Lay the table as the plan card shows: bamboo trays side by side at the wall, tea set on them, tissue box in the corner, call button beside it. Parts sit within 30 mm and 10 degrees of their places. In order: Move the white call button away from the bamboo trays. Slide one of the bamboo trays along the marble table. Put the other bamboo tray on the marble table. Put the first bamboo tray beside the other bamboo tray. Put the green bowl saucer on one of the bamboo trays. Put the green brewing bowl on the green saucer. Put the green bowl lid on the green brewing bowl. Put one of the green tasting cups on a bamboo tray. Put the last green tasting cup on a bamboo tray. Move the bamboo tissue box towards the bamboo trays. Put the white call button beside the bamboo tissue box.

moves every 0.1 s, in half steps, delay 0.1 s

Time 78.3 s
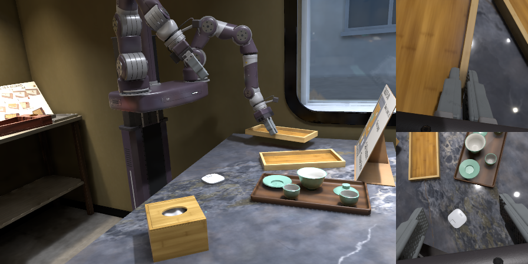C515 R503531518558582501502500400094e440442564 L589616624541586469441499419010e552498643

L547500518501474498500
L536498514502480497500
L523496509501486498500
hold
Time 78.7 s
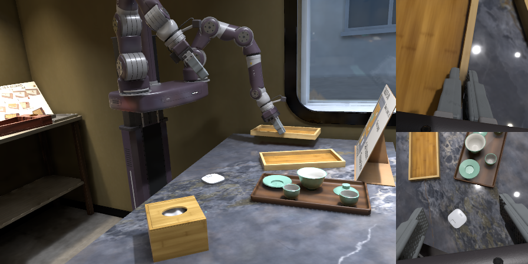C515 R503531518558582501502500400094e440442564 L597616627545586476455499411010e554500642

L502496501501498498500
hold
L499496502503500499500
hold
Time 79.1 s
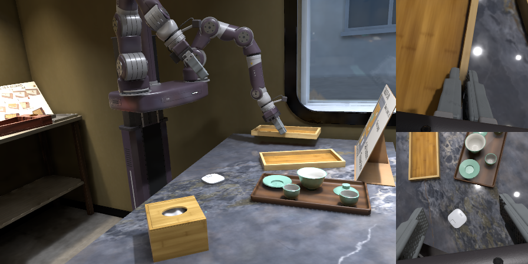C515 R503531518558582501502500400094e440442564 L597616627546586477456499410010e554500642

hold
L497512501
L496526502501498498500e515528497
L496532502e515532497
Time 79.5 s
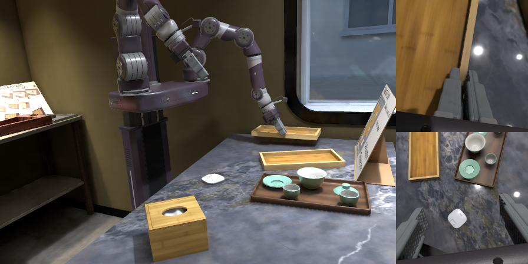C515 R503531518558582501502500400094e440442564 L597620627546586477456499410010e555502642

Re499500502 L496530502e506530497
L496522502
L495516501
L497512501
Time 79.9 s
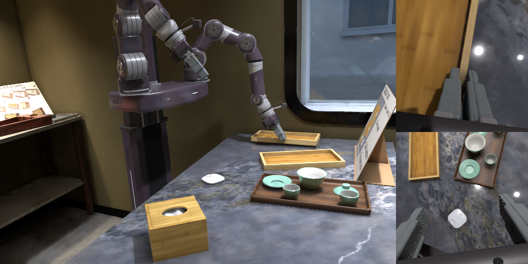C515 R503531518558582501502500400094e440442564 L597626627546586477456500410010e556508642

L497512501
L497508501500498500500
L497504501499498502520
hold
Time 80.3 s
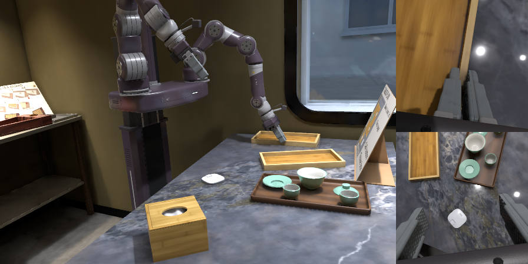C515 R503531518558582501502500400094e440442564 L597627627547586478457501410018e556510641

hold
L498498499498500499500
hold
hold
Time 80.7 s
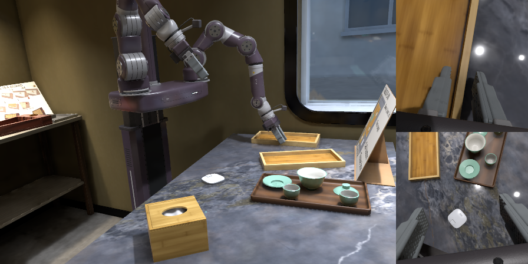C515 R503531518558582501502500400094e440442564 L597628627546586477457500410030e557510641

hold
L494478503
L488458509500498500503
L487450522500494500500
L490450541501488498505
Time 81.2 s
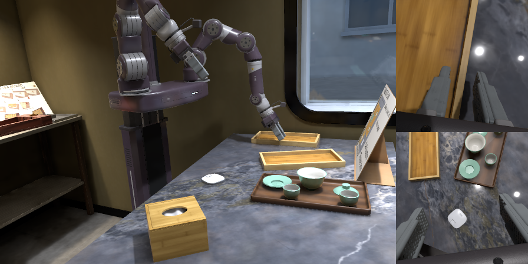C515 R503531518558582501502500400094e440442564 L596621629547586478459500409033e555503643

L497452568501478498500
L500454591499470497504
L501460596499468497500
L500464586501472498500
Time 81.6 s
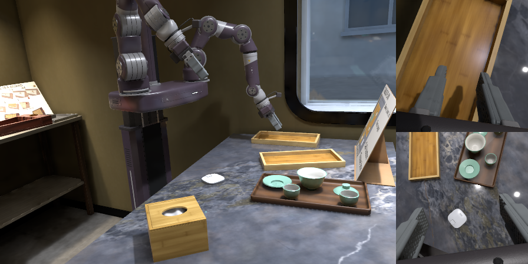C515 R503531518558582501502500400094e440442564 L596611646552585487476500403041e551495652

L501472566500478500500
L500482544500484500500
L500490523
hold
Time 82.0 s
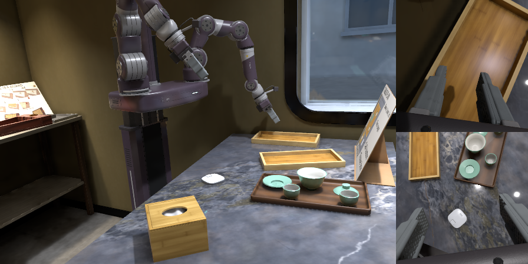C515 R503531518558582501502500400094e440442564 L596607656553584493488500401041e549491657

hold
hold
L498498499
hold
L499498497
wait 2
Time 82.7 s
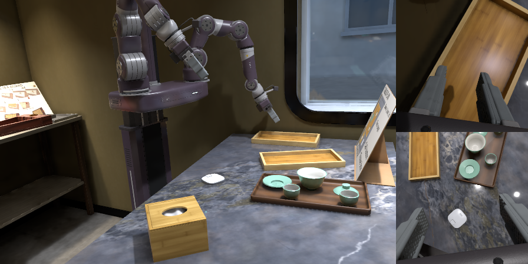C515 R503531518558582501502500400094e440442564 L596607656553585493488500401041e549491657

hold
B501497499
B506487494
L497498498 B512474488
B517461483
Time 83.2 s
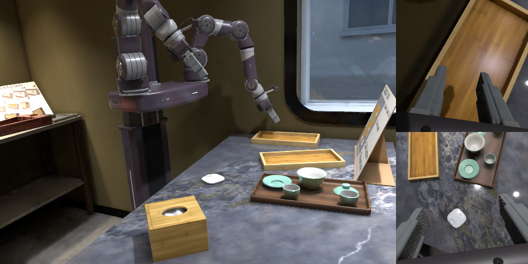C515 R501530516557582500501499400094e437442559 L596608652553585492487499401041e548491649

B521451479
L497496494 B523445476
B524445475
B522449477
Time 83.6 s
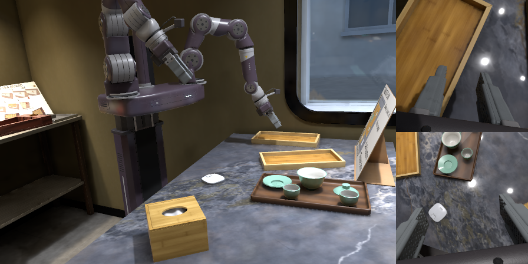C515 R484531485558582496493500400094e426442537 L589607615552584489479500402041e542491620

B519457481
B514467485
B509480491
B505491496
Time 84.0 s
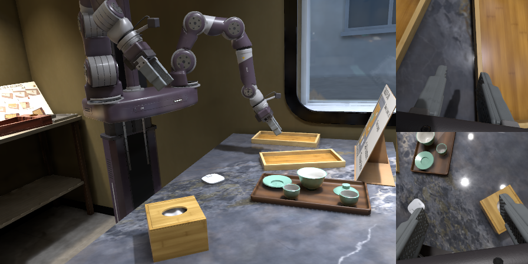C515 R473531469557582494489501401094e417442524 L583607595552584487475501403041e537491601

B509494496
B519487492
B531478486
B541471482
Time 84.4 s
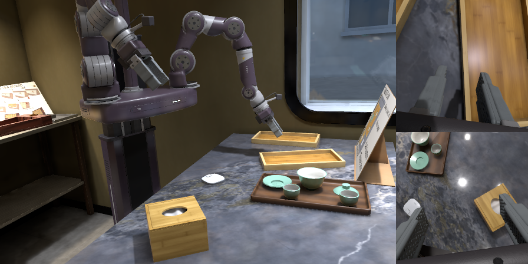C515 R472530462557582491486499401094e417442515 L585608584551584485473499404041e538491590

B547466480
B550463479
B550463478
B547466479
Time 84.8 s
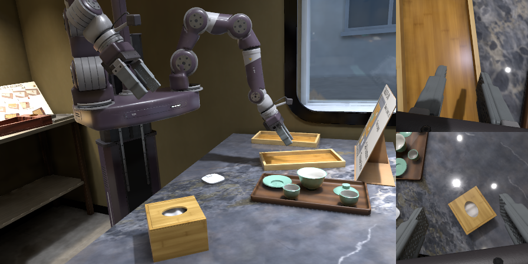C515 R467531435557582489481500402094e415442491 L587607551551585483468500405041e541491558

B541471482
B533477486
B522485491
B510493496
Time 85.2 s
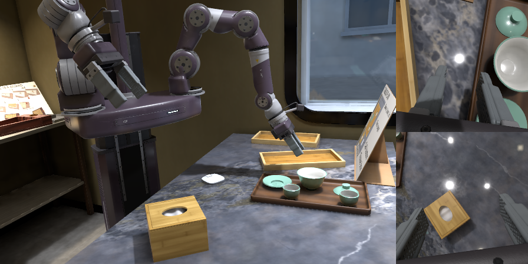C515 R462531413556582487476501403094e413442475 L587607523550585481463501407041e541491536

hold
hold
hold
hold
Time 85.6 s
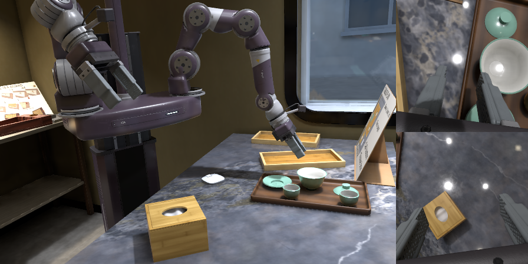C515 R462530415556582486476500403094e413442474 L587607524550584480463500407041e542491536

hold
hold
hold
hold
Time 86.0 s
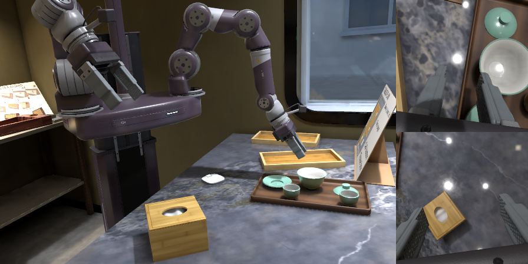C515 R462531413556582486476500403094e413442474 L587607522550585480463500407041e542491536

L503498523500492500500
L508500546500484500500
L513502573499476497500
L517502589499470497500
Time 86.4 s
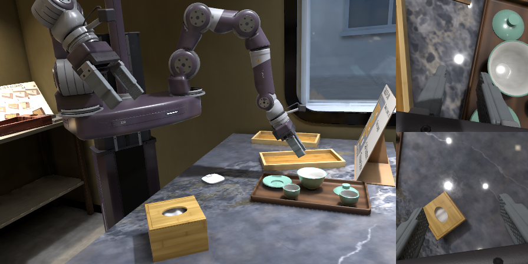C515 R462531413556582486476500403094e413442474 L589608531552584485472500404041e542492540

L517500589499470497500
L514500578501474498500
L511500560501480498500
L506500541501486498500
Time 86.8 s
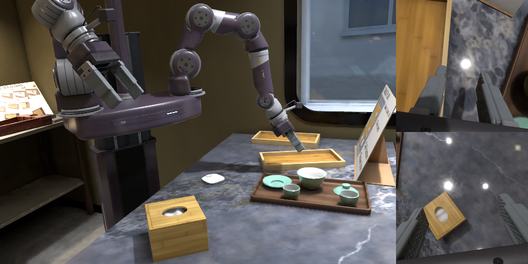C515 R462531414556582486476500403094e413442474 L592608546555584494489499401041e542493548

L502498520
L499498506
hold
hold
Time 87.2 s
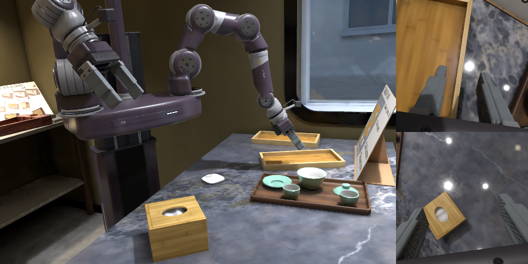C515 R462531413556582486476500403094e413442474 L593608550555583496493500400041e542494549

L504514500500498500500
L510532499
L514546496
L515550497
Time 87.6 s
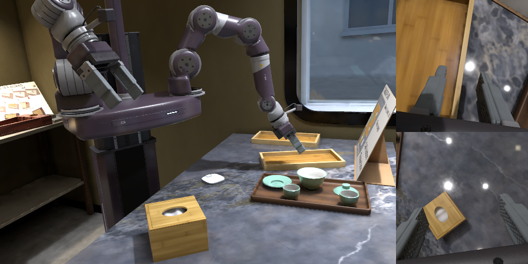C515 R462531414556582486476500403094e413442474 L596616550555583496494500400041e545500549

Re498500499 L513544498e506548497
L510534499e502540497
Re499502502 L505528499e499534497
L504524500
